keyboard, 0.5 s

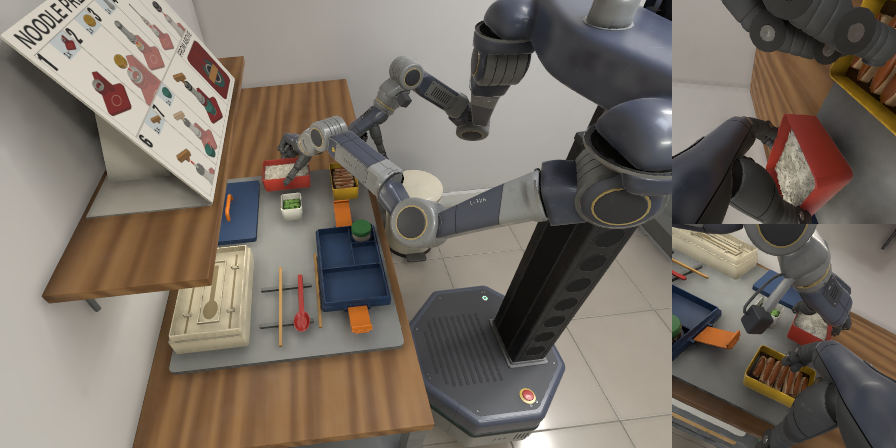R 44 635 855, 3 97 -25, -100 1 -10, 94, tips 15 -8 124, 24 101 125, 6 101 125, -10 40 66, -21 39 60. L -167 656 854, -61 79 -6, 10 0 -100, 84, tips 15 1 125, 24 -98 125, 6 -98 126, -11 -42 56, -22 -41 51. Base. Camera 1534, -4 72 70, 100 5 0

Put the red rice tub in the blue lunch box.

R> x14 thumb 0 -1 1 index 0 -1 0 little 0 0 1 L> d41 r37 s83 x15
